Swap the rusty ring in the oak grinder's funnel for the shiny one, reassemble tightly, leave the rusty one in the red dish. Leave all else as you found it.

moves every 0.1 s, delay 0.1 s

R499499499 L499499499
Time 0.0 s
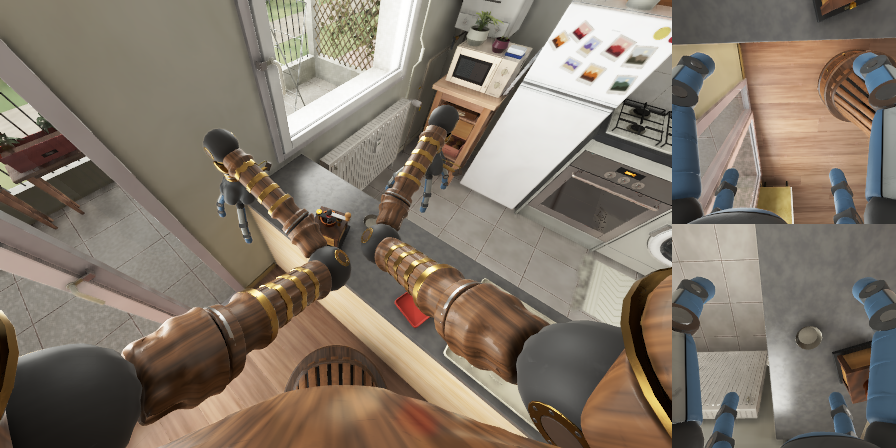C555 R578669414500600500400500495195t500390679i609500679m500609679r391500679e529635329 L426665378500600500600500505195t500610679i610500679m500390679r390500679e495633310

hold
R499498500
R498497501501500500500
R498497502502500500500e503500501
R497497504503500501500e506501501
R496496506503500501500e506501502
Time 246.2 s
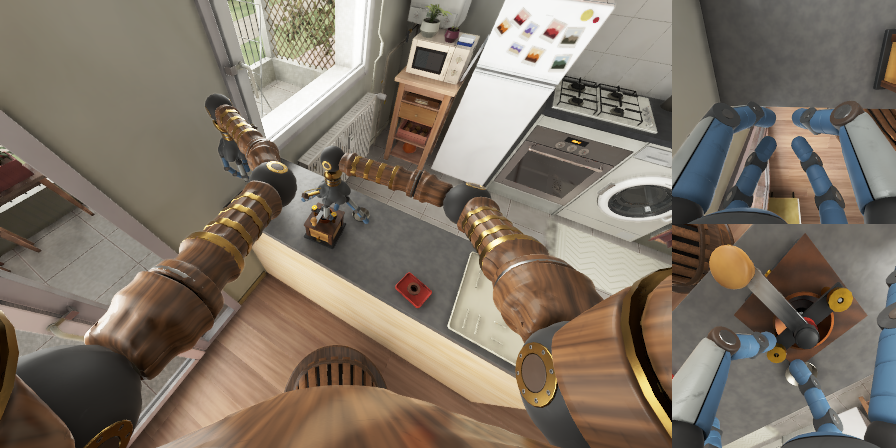C555 R496697405500600499541501591031t500473680i641500662m500524679r354500657e583614346 L406672435500600500596500526034t500527678i527500678m500473679r473500679e463598347

R488499478t500503498i505500496
R502499479t500501499
R517498491
R521499491t500499501e517501495
R518500487e516501495
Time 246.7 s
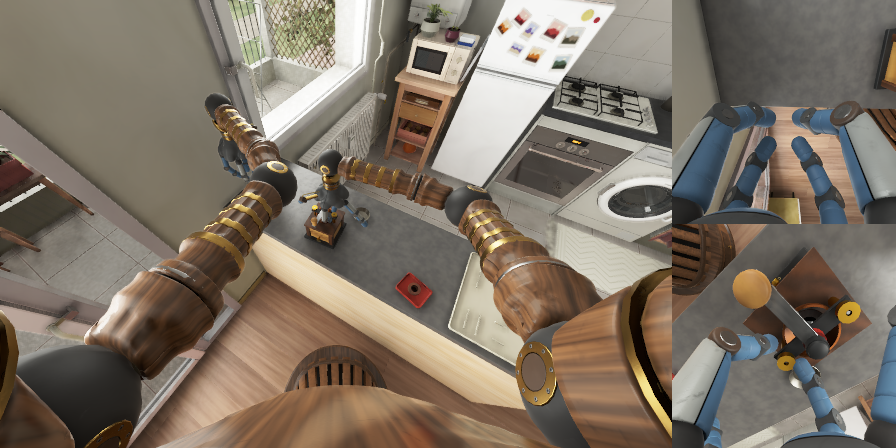C555 R496696399500600500541500591031t500476678i646500657m504527680r354500657e584615345 L406672435500600500596500526034t500527678i527500678m500473679r473500679e464598346

R516500501m495495498e507498499
R513499519m497494498e496494504
R499499518m500498500e486494507
R483499507e479497507
R478499507e475496508
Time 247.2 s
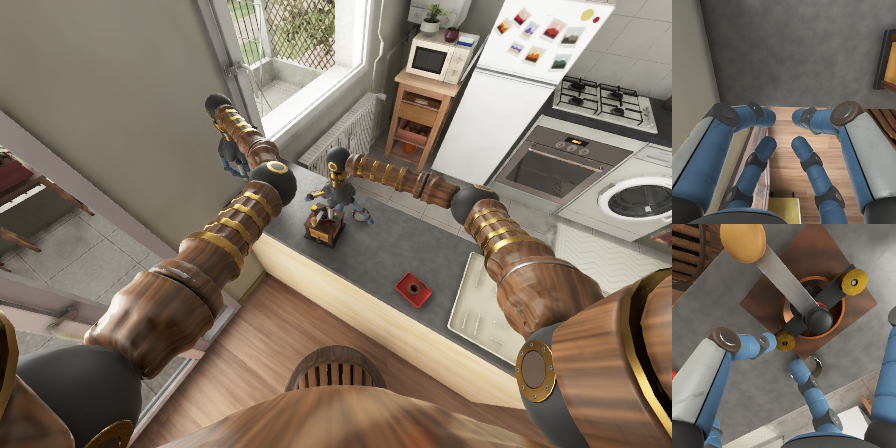C555 R500697403500600499541501591030t500474680i646500657m499524679r354500657e587614344 L406672435500600500596500526034t500527678i527500678m500473679r473500679e463598347

R482499511t500503499
R484499496t500504498
R488500478t500504498
R502500479t500501500
R516498493
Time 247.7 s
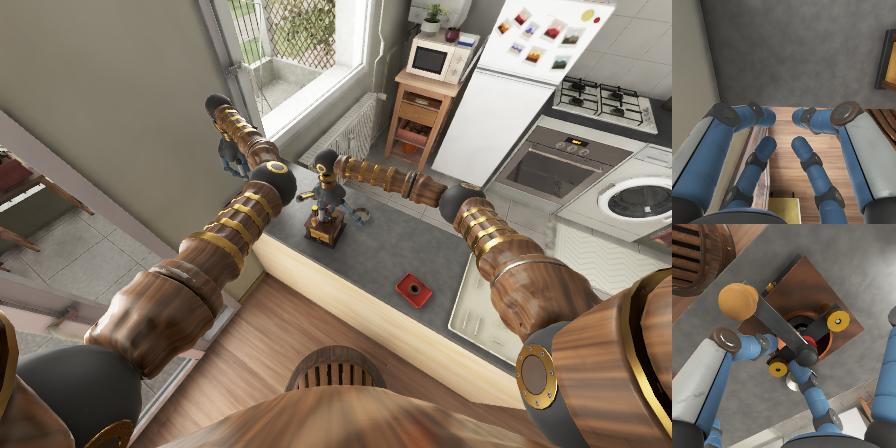C555 R492697400500600499541500591028t500477678i646500657m500524679r354500657e581615345 L406672435500600500596500526034t500527678i527500678m500473679r473500679e464598346

R516498502t500499501e508497500
R509500504t500499500m496499499
Rm496498499
R500499500m499499500
hold
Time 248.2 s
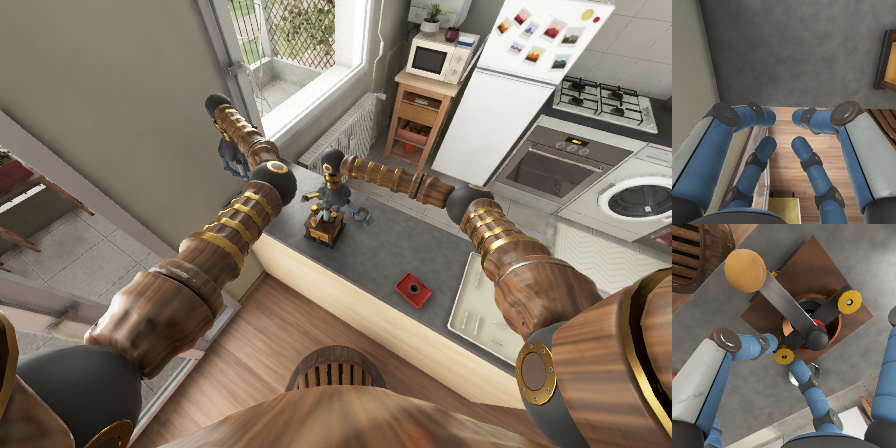C555 R497697401500600500541500591029t500476679i646500657m499524679r354500657e584614345 L406672435500600500596500526034t500527678i527500678m500473679r473500679e463598346

Rm501500500
R500499499
R501499502
R501499505
R496499511
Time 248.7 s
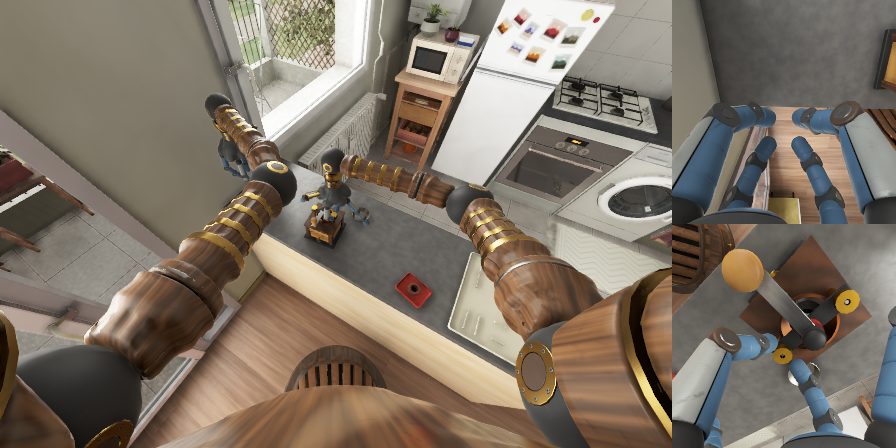C555 R497697402500600500541500591028t500476679i646500657m500524679r354500657e584614345 L406672435500600500596500526034t500527678i527500678m500473679r473500679e463598346

R489499513
R485499496t500503499
R487500477e498504498
R501500479e508504496
R517498491e514502495
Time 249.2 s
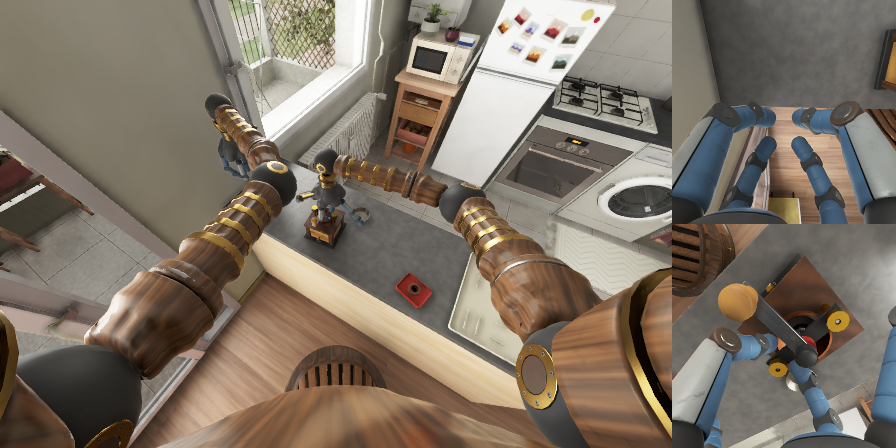C555 R493697399500600500541500591028t500476679i646500657m501524679r354500657e582614345 L406672435500600500596500526034t500527678i527500678m500473679r473500679e464598346

R522499491e517503494
R519500487e516503494
R516500501t500499500m494495498
R512499519m496494497
R498499517m499498499
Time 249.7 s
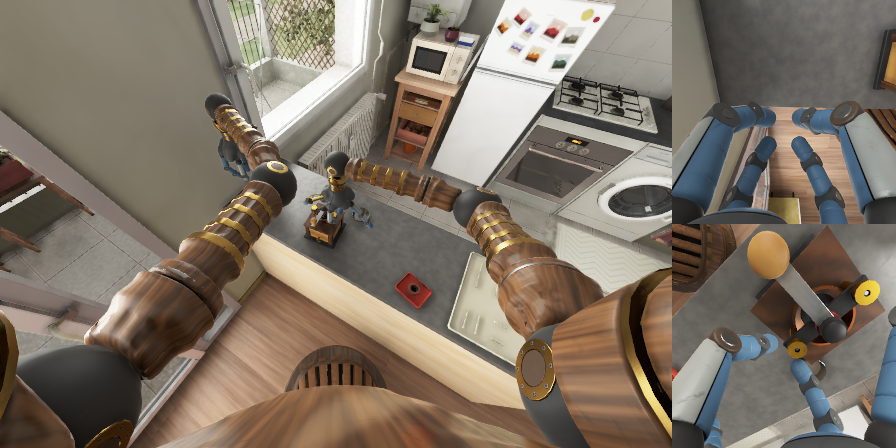C555 R502697401500600500541500591029t500476679i646500657m499524679r354500657e588615344 L406672435500600500596500526034t500527678i527500678m500473679r473500679e463598347

R483500505m501500500
R478499504t500502500
R482499507t500503499
R487499497e487497504
R491499485e497500500
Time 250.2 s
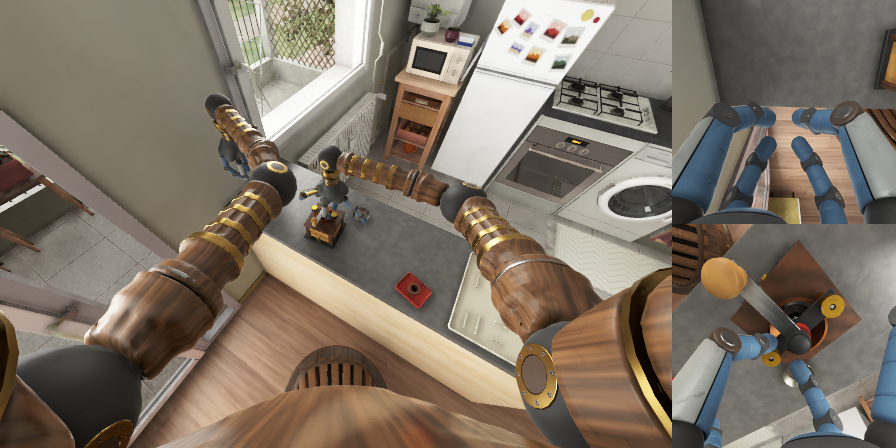C555 R494697404500600499541501591028t500476679i646500657m500524679r354500657e581614346 L406672435500600500596500526034t500527678i527500678m500473679r473500679e463598346

R503499485e506502497
R515499491t500499500
R519499491
R517500489
R513500500m497498499
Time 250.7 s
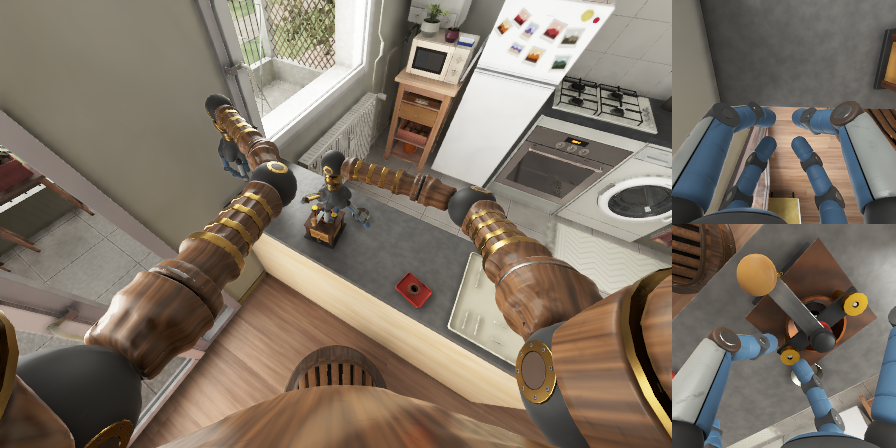C555 R498697399500600500541500591031t500476679i646500657m502526680r354500657e586615344 L406672435500600500596500526034t500527678i527500678m500473679r473500679e463598346

R508499512m498498499
R497499511m500499500
R485500506
R481499507e478494509
R483498508t500502500e479493509
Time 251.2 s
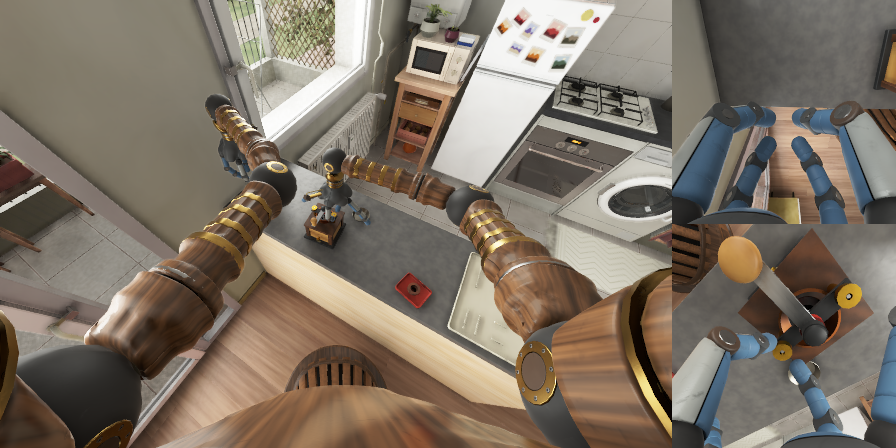C555 R497698403500600499541501591030t500474679i646500657m500524679r354500657e584615344 L406672435500600500596500526034t500527678i527500678m500473679r473500679e463598346

R488498497e487498504
R492499485t500501500e497503499
R504500485
R515499491
R519499492
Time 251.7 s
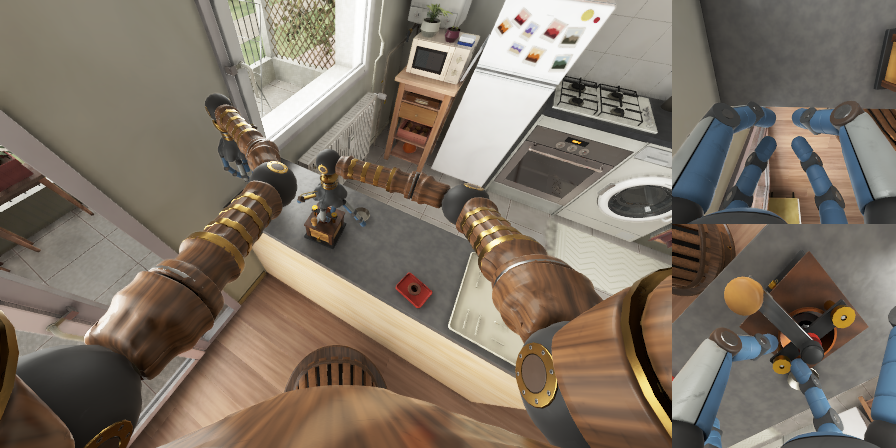C555 R495697400500600500541500591029t500476679i646500657m502525679r354500657e582614345 L406672435500600500596500526034t500527678i527500678m500473679r473500679e464598346

R517500490
R513500499m497497498
R508499511
R496499512e487493507
R485499506m500501500e481494508
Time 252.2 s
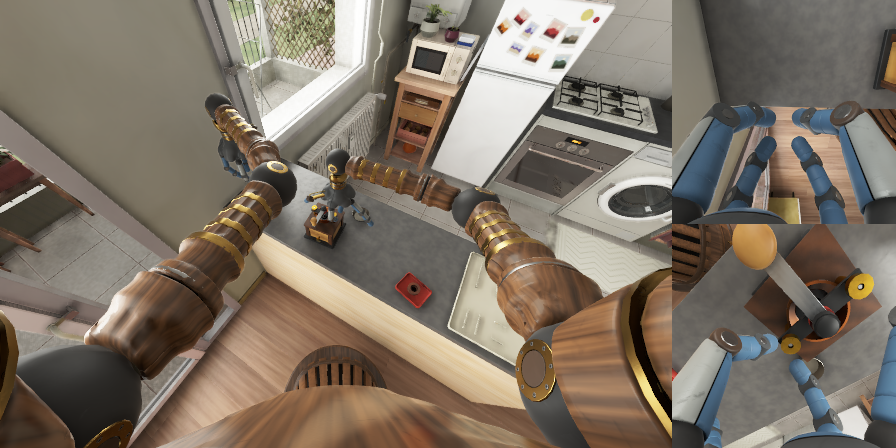C555 R501697402500600500541500591027t500476679i646500657m499523678r354500657e588615343 L406672435500600500596500526034t500527678i527500678m500473679r473500679e463598347

R482499507m501501501e478495508
R484499508
R487499498
R491499485
R504499485
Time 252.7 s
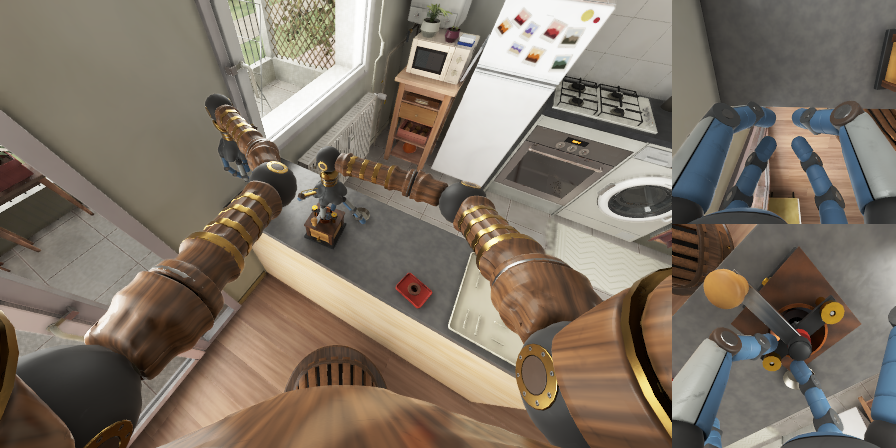C555 R493697403500600499541500591029t500476679i646500657m500524679r354500657e580614346 L406672435500600500596500526034t500527678i527500678m500473679r473500679e464598346

R515499491
R519499492
R517499490m497498499e514501496
R513500499e507497500
R508499511
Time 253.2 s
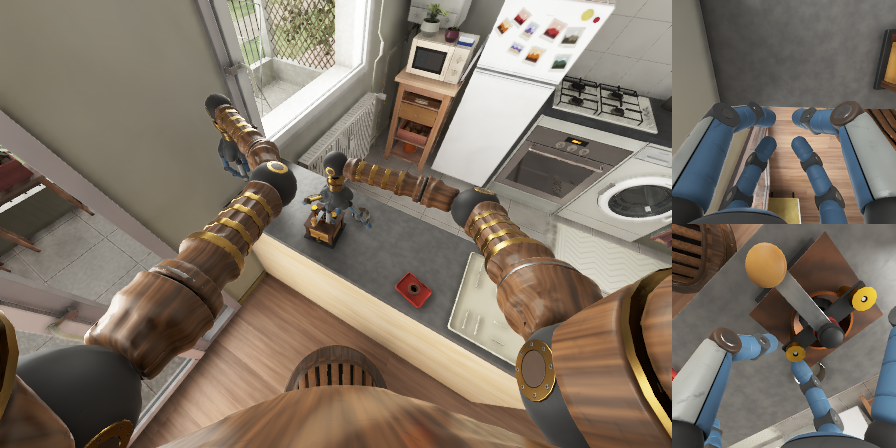C555 R500697399500600500541500591029t500476679i646500657m500524679r354500657e588615343 L406672435500600500596500526034t500527678i527500678m500473679r473500679e463598346

R496499512
R485499507
R482499507
R483499508
R487499498
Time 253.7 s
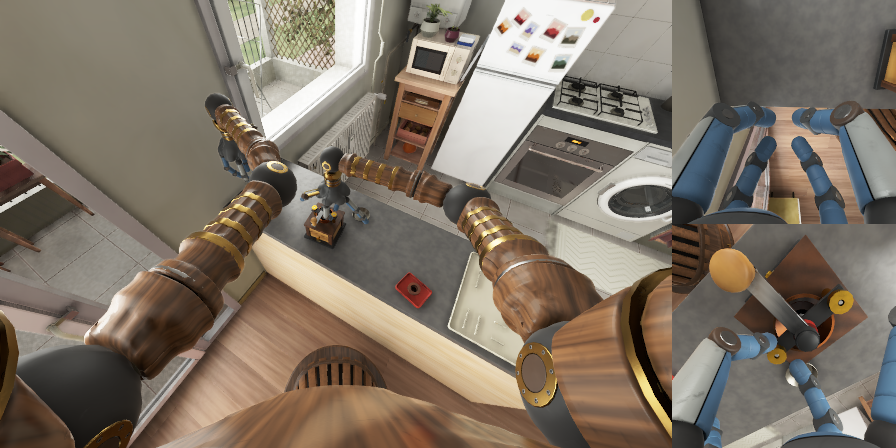C555 R495697405500600499541500591029t500475679i646500657m499524679r354500657e581614346 L406672435500600500596500526034t500527678i527500678m500473679r473500679e463598346

R492499485501499500500
R504499485501492500500e507499499
R514499492500485501500e512495500
R513499500500481501500
R507501502499479500500m499500500
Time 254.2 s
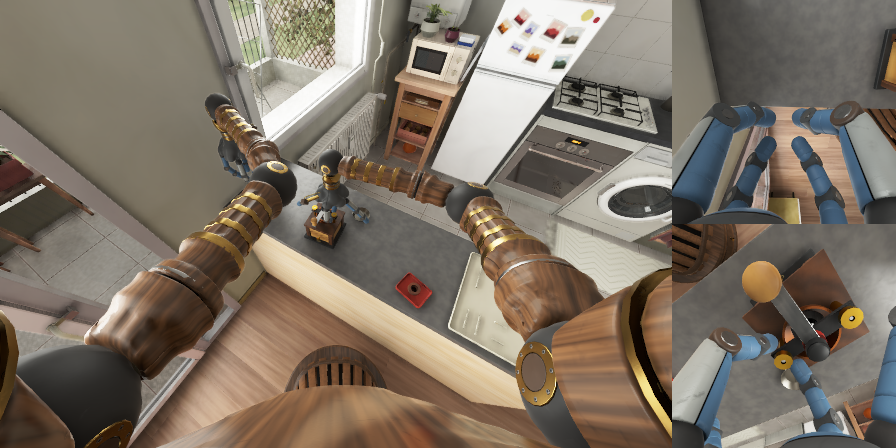C555 R496697400500600500526500596029t500476679i646500657m501525679r354500657e584613346 L406672435500600500596500526034t500527678i527500678m500473679r473500679e463598346

R502501501499469500500
R499499500500459500500e497487507
R500498499501469500500
hold
hold
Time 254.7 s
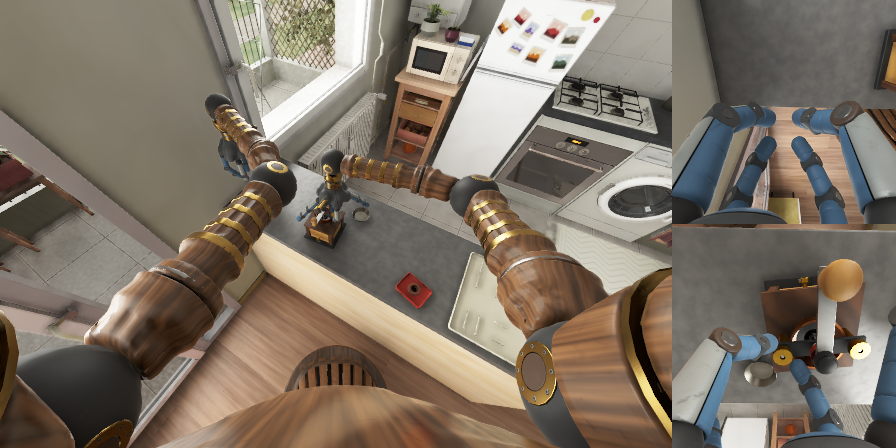C555 R497698401500600500472500596029t500476679i646500657m500524679r354500657e586609347 L406672435500600500596500526034t500527678i527500678m500473679r473500679e463598346

R500499499
R500500499500500500500t500502500m500498500
Rt500505500m500495500
R500499499t500505500
Rt500505500m500494500
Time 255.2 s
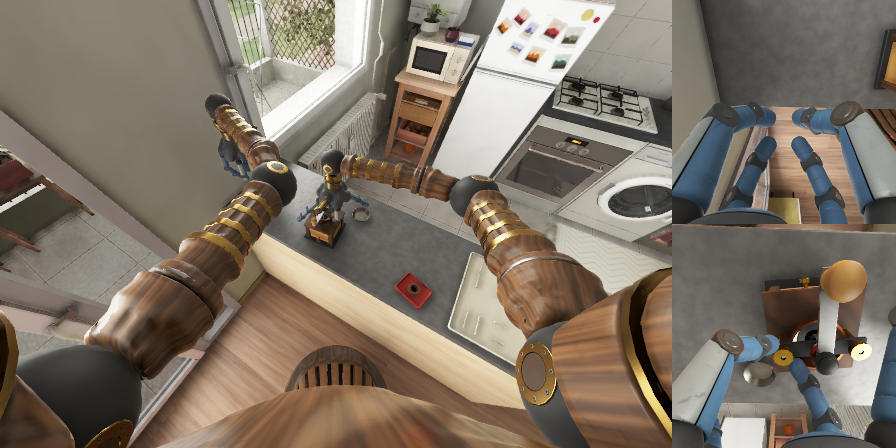C555 R497698401500600500472500596023t500479679i646500657m500522679r354500657e585609347 L406672435500600500596500526034t500527678i527500678m500473679r473500679e463598346

Rt500500499m500494500
Rt500504498i499500501m500495497r501500501
Rt500513493i496500503m501482489r505500505
Rt500522487i493500506m501471479r507500506
R500499498500501500500t500525484i492500506m501466475r508500506
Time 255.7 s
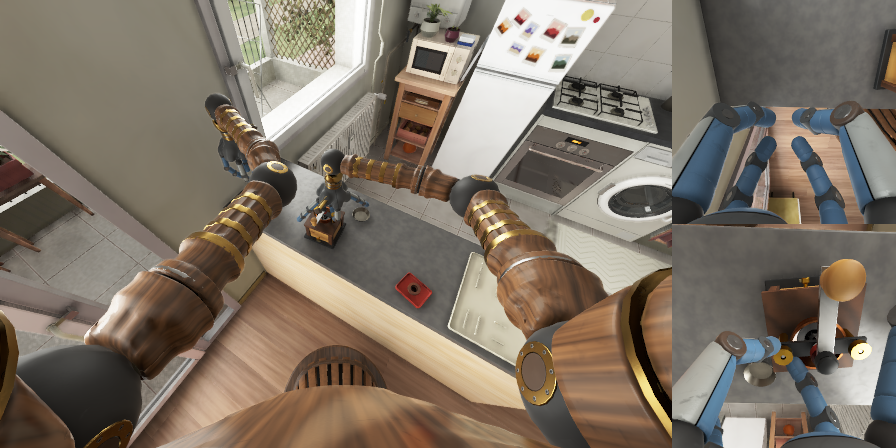C555 R497698401500600500473500596018t500481679i644500660m499519679r356500659e585609347 L406672435500600500596500526034t500527678i527500678m500473679r473500679e463598346

R500498498500510500500i492500506r508500506
R500498499500522500500i492500506m503466476r508500506
R500498499500529500500i492500505r508500505e493506499
R499498499500531500500i492500505r508500505
R499498499500530500500i492500505m500466476r508500505
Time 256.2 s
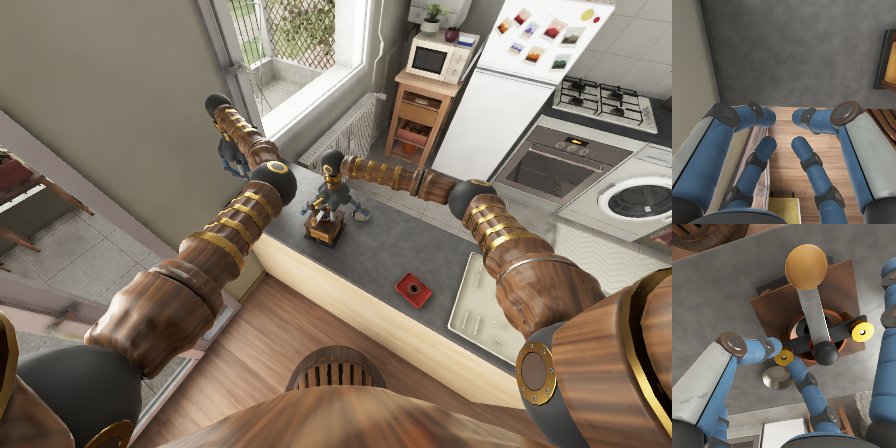C555 R497698401500600500507500600016t500482678i631500669m500518678r369500669e585611346 L406672435500600500596500526034t500527678i527500678m500473679r473500679e463598346

R499498499500530500500i492500505r508500505e494507498
R499498499500530500500i491500505r509500505
R500498499500530500500i492500504r507500504
R500498498500530500500e495508497
R500498498500530500500i495500502r504500501
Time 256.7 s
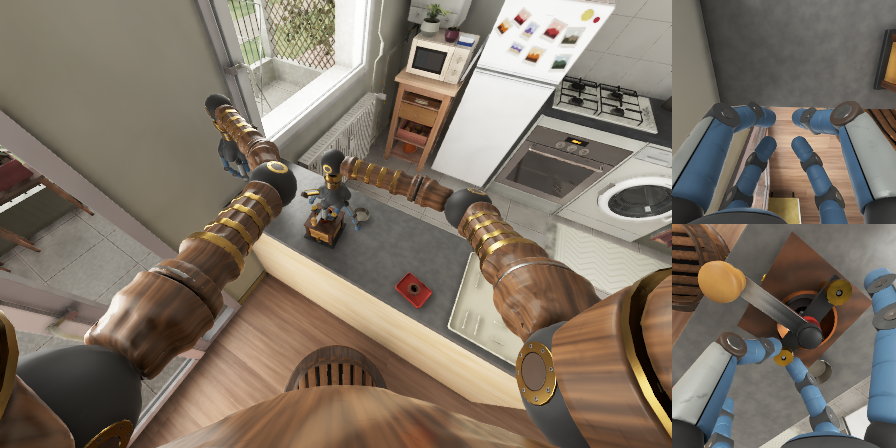C555 R497698401500600499561501579016t500483678i619500675m499518678r381500676e584617344 L406672435500600500596500526034t500527678i527500678m500473679r473500679e463598346

R499498499500530500500
R499498499500529500500e493507497
R500498498501519500500
R499498498501507500500
hold
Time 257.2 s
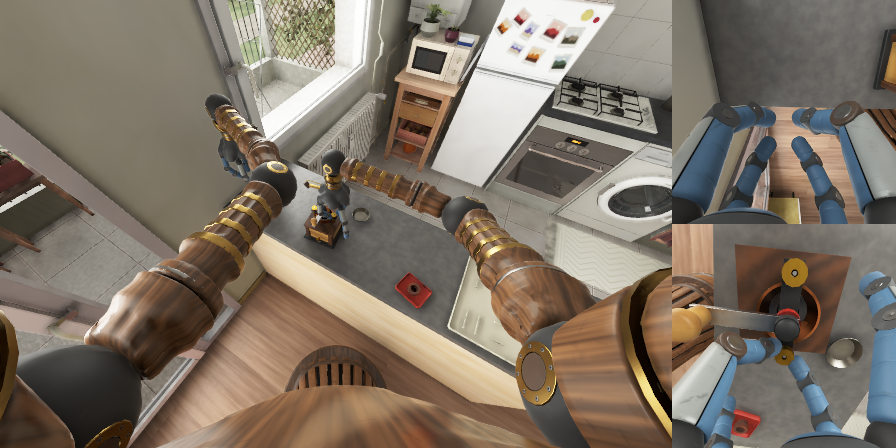C555 R497698401500600500590500544016t500482678i616500677m503518678r384500676e583621341 L406672435500600500596500526034t500527678i527500678m500473679r473500679e463598346

R499498500500500500500
Rt500520488m497470480r500500501
Rt500509496m498487493r500500501
Rt500499500m500501500r501500500
Rr501500500
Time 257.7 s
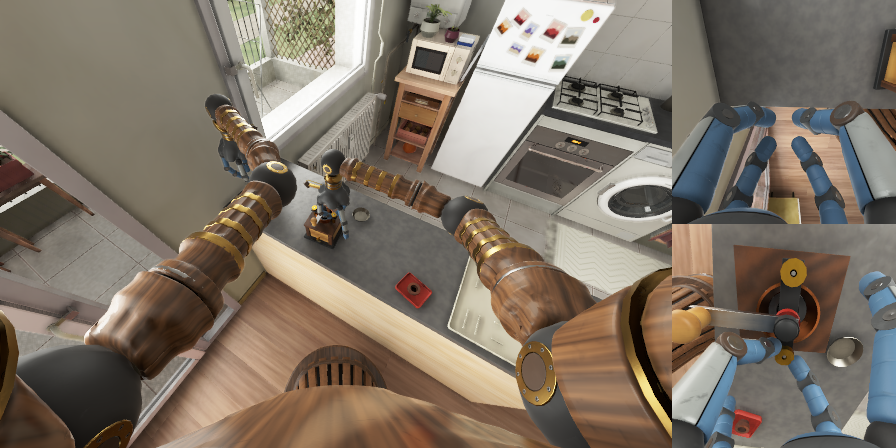C555 R497698401500600500590500543017t500482679i616500677m502519679r384500677e583621341 L406672435500600500596500526034t500527678i527500678m500473679r473500679e463598346

Rt500498499m502502499r500500499
Rt500498499m501501499
Rt500497500i502500499m501503500r497500499
Rm500503500
R500500498500499500500i507500497r493500497
R500500498500483500500t500499500i515500492m498501500r485500491
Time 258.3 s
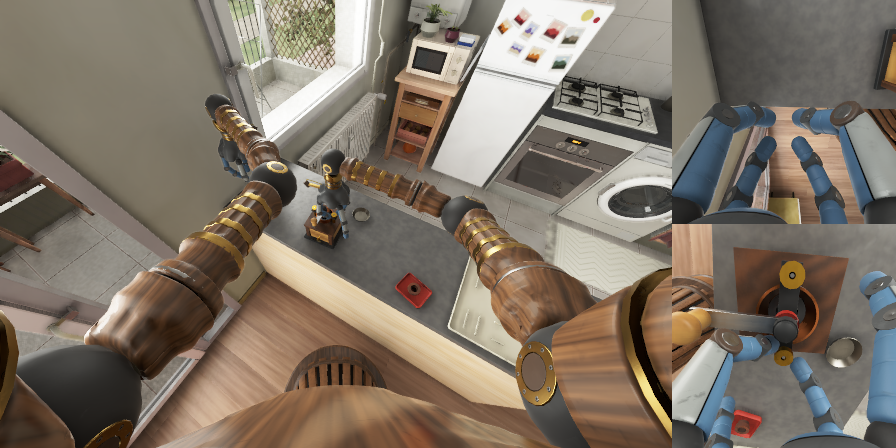C555 R497698401500600500590500543025t500478678i617500676m503523679r382500676e583621341 L406672435500600500596500526034t500527678i527500678m500473679r473500679e463598346

R500499498500463500500t500499500i517500490r483500490e499488508
R501498499500454500500t500499500i516500489r484500490
R501498499500452500500i514500490r488500492e500483510
R500499499500461500500i511500492m499500500r490500492
R500499499500480500500
